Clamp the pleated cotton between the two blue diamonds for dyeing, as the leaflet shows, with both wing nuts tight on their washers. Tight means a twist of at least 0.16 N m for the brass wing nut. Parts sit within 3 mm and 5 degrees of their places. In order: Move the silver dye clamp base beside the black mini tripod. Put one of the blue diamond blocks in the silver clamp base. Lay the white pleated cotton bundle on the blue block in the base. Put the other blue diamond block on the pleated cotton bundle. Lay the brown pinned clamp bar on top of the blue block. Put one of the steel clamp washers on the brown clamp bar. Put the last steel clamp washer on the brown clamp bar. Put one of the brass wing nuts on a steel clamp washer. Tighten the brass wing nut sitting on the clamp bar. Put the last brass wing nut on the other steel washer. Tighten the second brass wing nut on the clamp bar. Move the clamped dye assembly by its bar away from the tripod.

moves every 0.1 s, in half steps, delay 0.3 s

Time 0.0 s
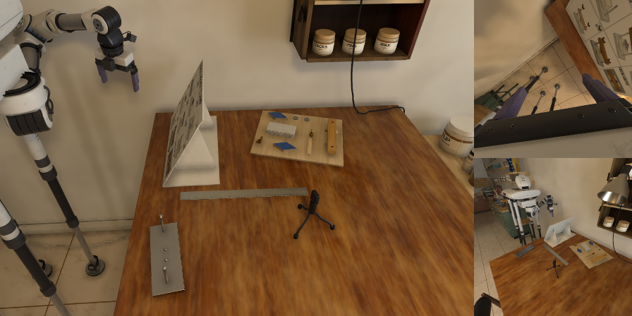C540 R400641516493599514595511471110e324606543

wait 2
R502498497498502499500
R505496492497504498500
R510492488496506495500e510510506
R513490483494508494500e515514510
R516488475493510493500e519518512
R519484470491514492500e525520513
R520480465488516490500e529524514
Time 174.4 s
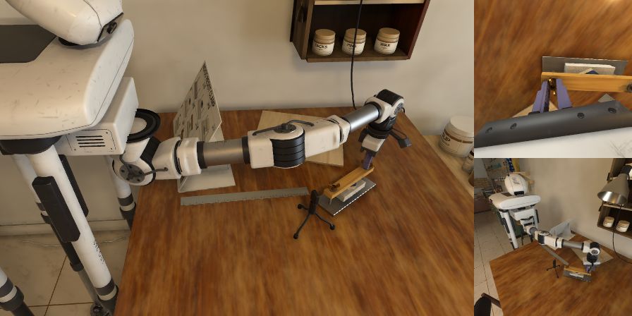C540 R607682458500600501436501423015e529625412

R501500498497536501500
R501500498500536500500
R501500498500538500500
R501500498500538500500
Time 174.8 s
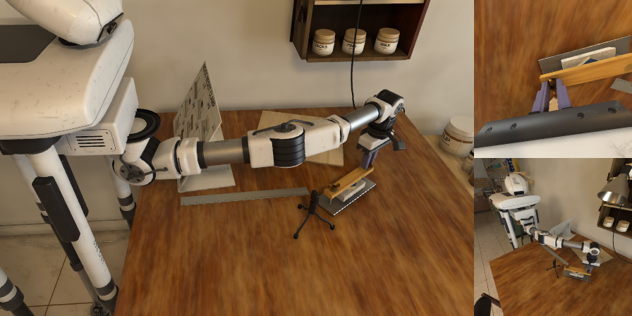C540 R607682458500600501417500444015e529624412

R501500498500538500500
R501500498500538500500
R501500498499538502500
R501500498499538502500
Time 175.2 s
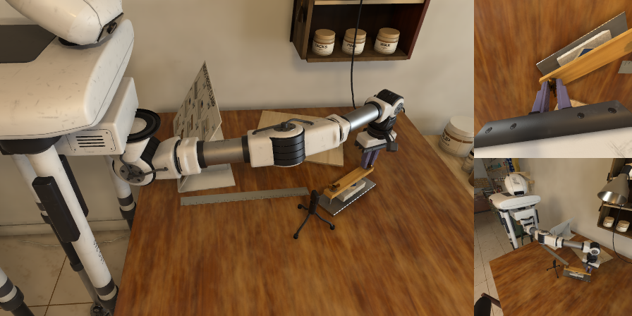C540 R607682458500600501404500471015e529624412

R501500498498538499500
R501500498498538499500
R501500498499538502500
R501500498499538502500
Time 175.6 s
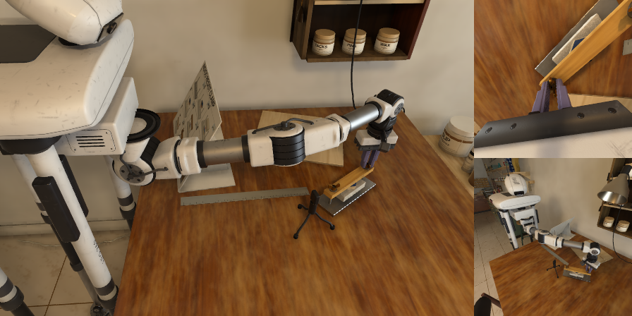C540 R607682458500600501400500498015e529624412

R501500498500534500532
R501500498500522500500
hold
hold
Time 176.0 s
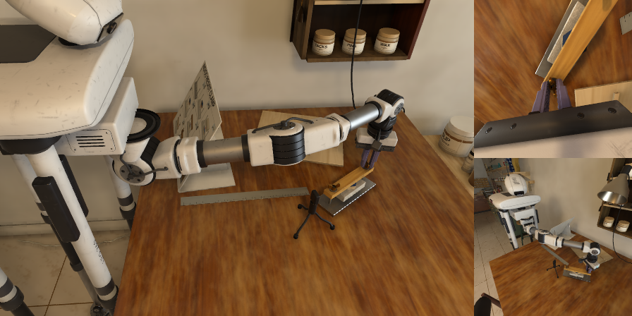C540 R607682458500600501402500521015e529623412

hold
hold
R499500502500492500500
R499500502500456500500
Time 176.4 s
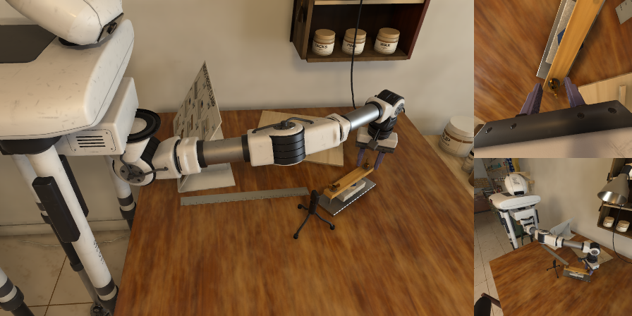C540 R607682458500600501405500531047e529623412

R500500500500416500500
R500500500500394500500
R500500500501390498500
R500500500501388498500
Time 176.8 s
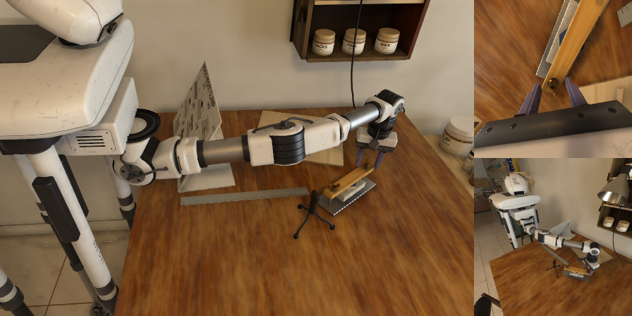C540 R607682458500600501402500520047e529623412

R501500498501394498500
R500500500500418500500
R500502500500444500500
R499500502500460500500
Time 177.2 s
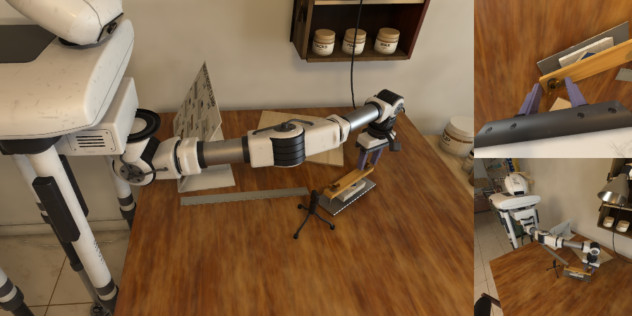C540 R607682458500600500416500447047e529624412

R500500500500464500500
R500500500500464500500
R500500500500458500500
R500500500500434500500
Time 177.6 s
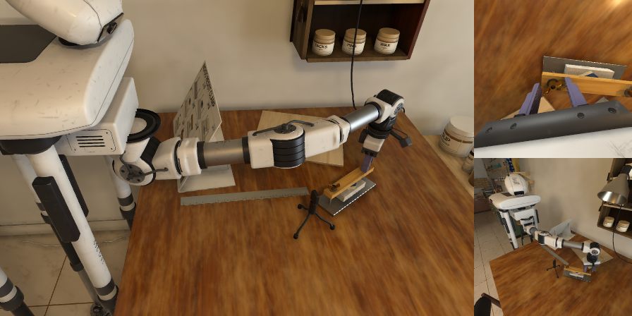C540 R607682458500600500449500414047e529625412

R500500500500408500500
R500500500503392499500
R500500500503388499500
R501500498501388498500
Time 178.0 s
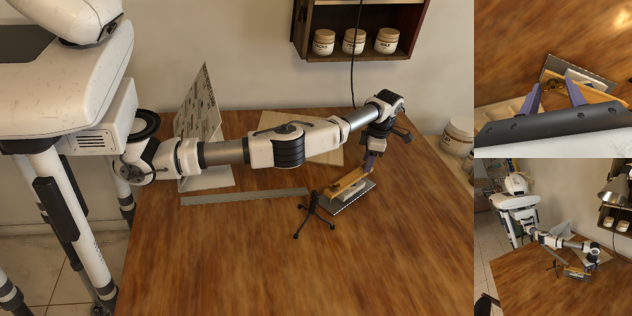C540 R607682458500600500480500402047e529625412

R500500500500388500500
R500500500500390500500
R500500500500390500500
R500500500501388498500
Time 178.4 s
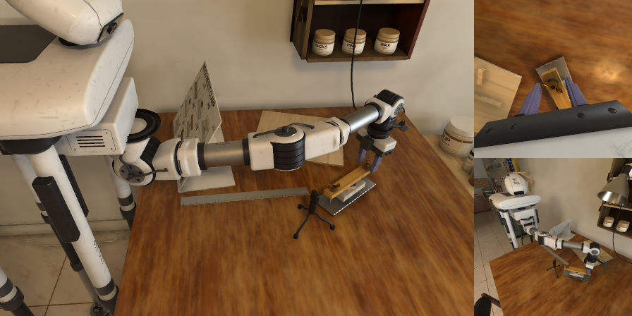C540 R607682458500600500562500421047e529626411

R500500500501388498500
R500500500500388500500
R500500500500388500500
R500500500500388500500
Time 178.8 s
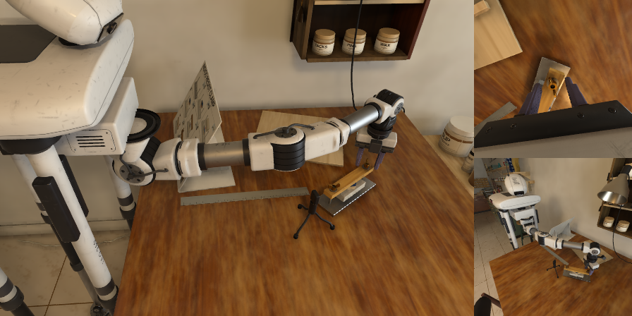C540 R607682458500600500598500478047e529627411

R500500500500390500500
R500500500500390500500
R500500500500396500500
R500500500500432500500
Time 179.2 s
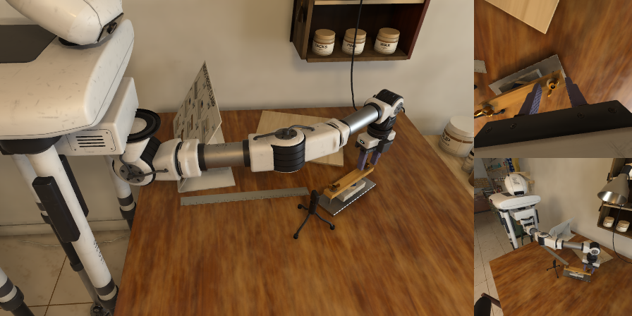C540 R607682458500600500579500562047e530628411

R500500500500472500500
hold
R500500500500500500460
R500500500500500500460
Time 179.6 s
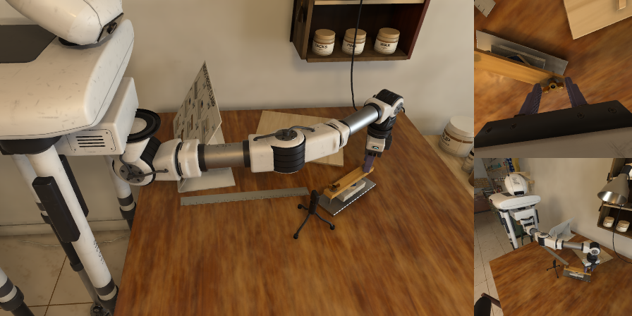C540 R607682458500600500531500595047e530628411

R500500500500500500460
R500500500500500500461
hold
hold
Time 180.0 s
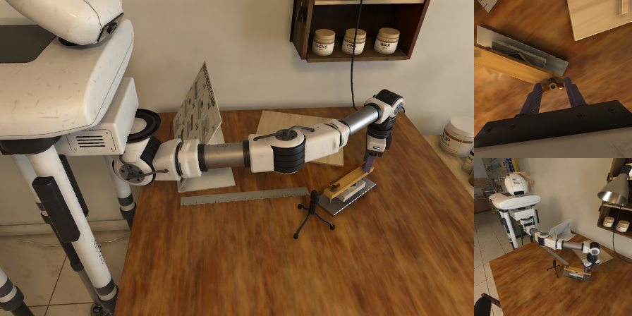C540 R607682458500600500530500595039e530628411

R500500500500546500500
R500500500500590500500
R500500500500612500500
R500500500500614500500
R500500500500614500500
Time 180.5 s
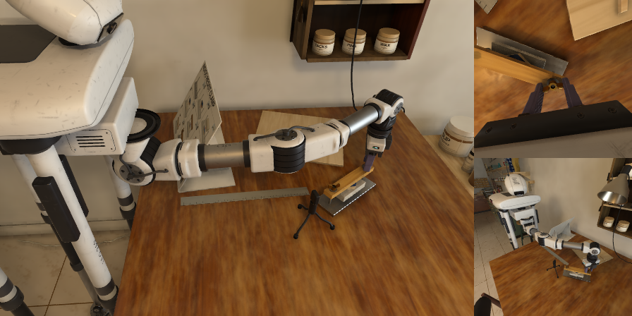C540 R607682458500600500549500587037e530628411

R500500500500614500500
R500500500500614500500
R500500500499614502500
R500500500499614502500
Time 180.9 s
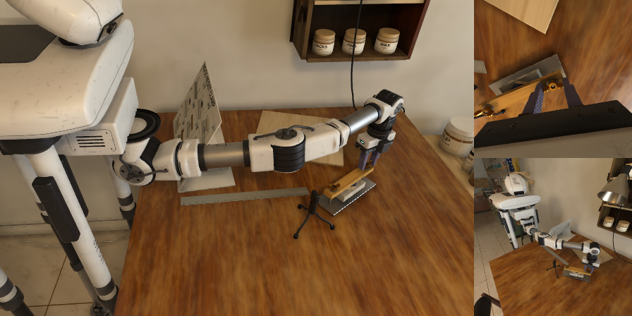C540 R607682458500600500593500536037e530627411

R500500500500614500500
R500500500500614500500
R500500500500614500500
R502500501500614500500
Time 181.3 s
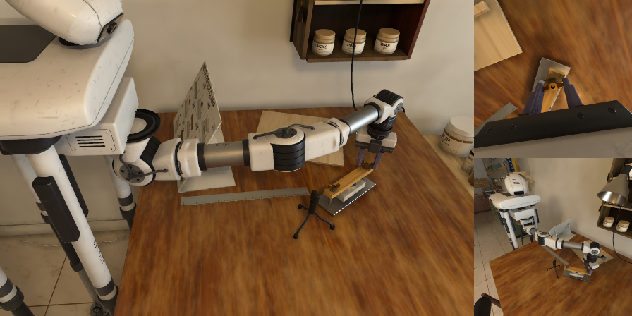C540 R607682458500600500591500458037e529627411

R502500501499610502500
R500500500500586500500
R501500498500558500500
R501500498500540500500
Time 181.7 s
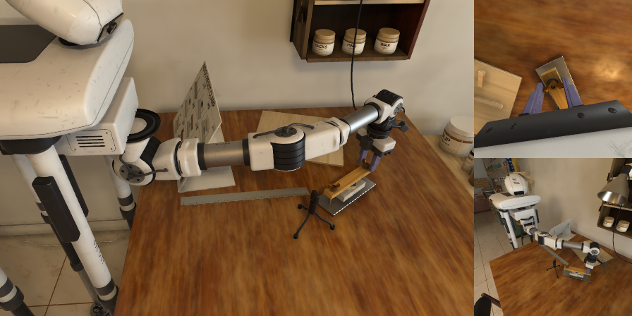C540 R607682458500600500533500406037e529626411

R501500498500538500500
R500500500500538500500
R500500500500538500500
R501500498500538500500
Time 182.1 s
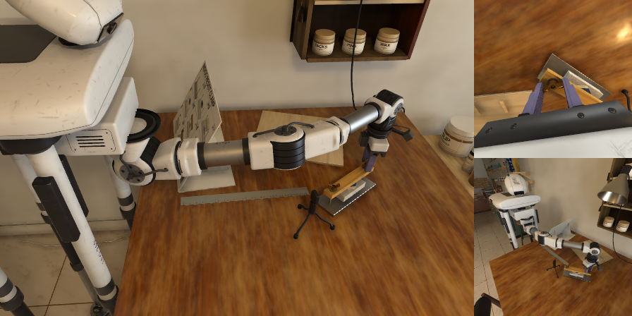C540 R606682458500600500486500401037e529626412

R501500498500538500500
R501500498500538500500
R501500498500536500500
R501500498500536500500
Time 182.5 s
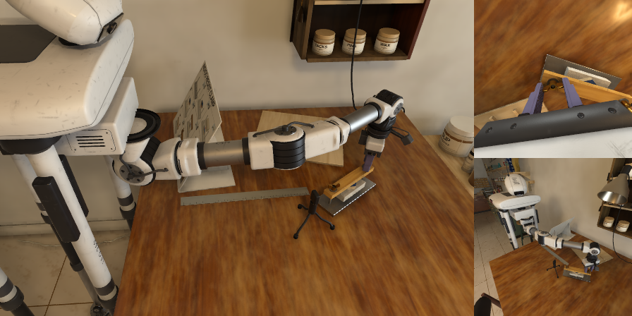C540 R607682458500600500457500410037e529625411

R501500498500542500500
R501500498499568502500
R501500498499596502500
R501500498499610502500
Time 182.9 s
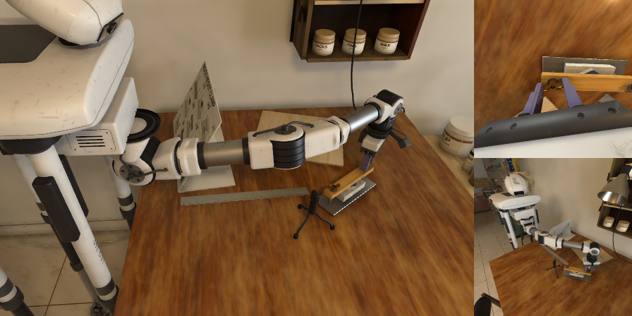C540 R607682458500600501437501422037e529625411

R501500498499608502500
R501500498499584502500
R501500498499558502500
R501500498499542502500
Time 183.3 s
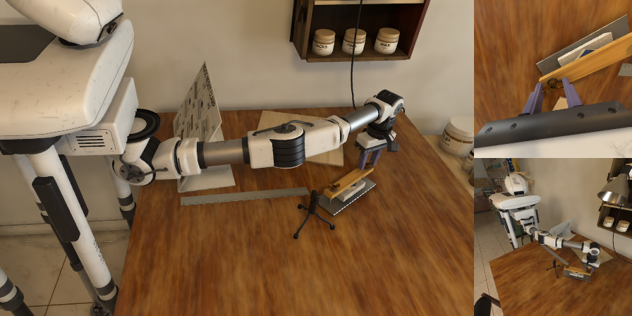C540 R607682458501600501402501480037e529624411

R501500498499538502500
R501500498499538502500
R501500498499536502514
R501500498499524502510
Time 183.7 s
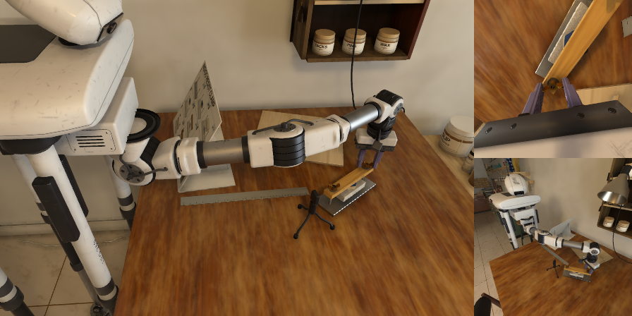C540 R607682458501600501402501518037e529624412

hold
R497502501
hold
hold
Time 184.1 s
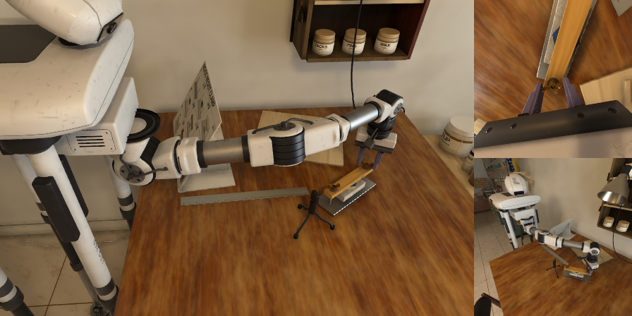C540 R607682458501600500409501541051e529624412

hold
hold
R502500501500492500500
R502500501500456500500
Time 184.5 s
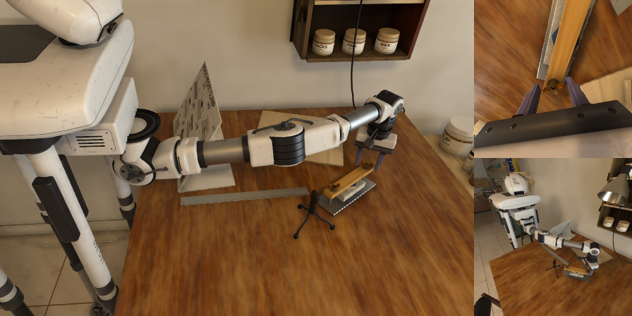C540 R607682458500600500409500541051e529624412

R500500500503416499500
R500500500503394499500
R500500500501390498500
R499500502500388500500
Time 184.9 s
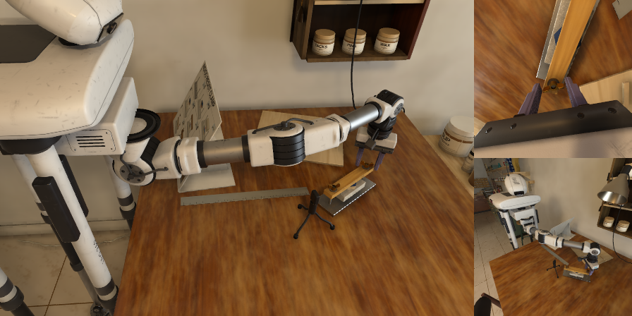C540 R607682458500600500405500530047e529624413

R500500500500388500500
R500500500500388500500
R500500500501394498500
R500500500501418498500
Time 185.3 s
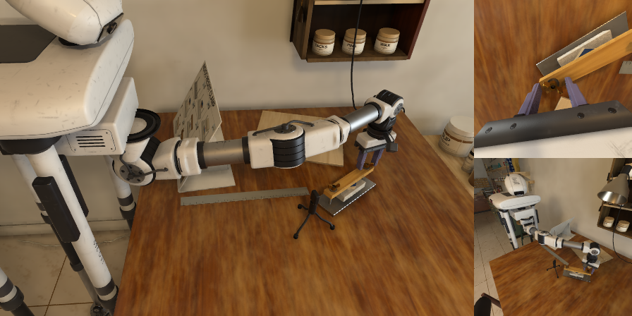C540 R607682458500600500410500456047e529625412

R501500498500444500500
R500498500500460500500
R500498500500464500500
R500500500500464500500
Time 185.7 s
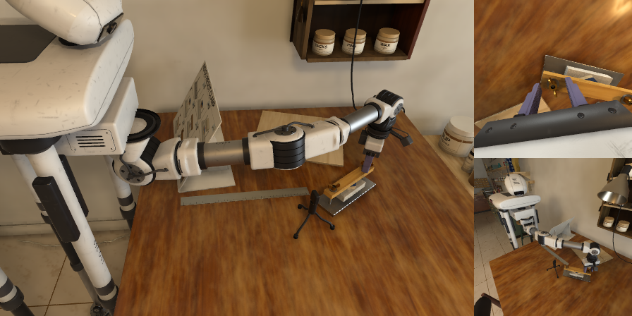C540 R607682458500600500461500408047e529626411

R500500500500458500500
R500500500500434500500
R500500500501408498500
R500500500503392499500
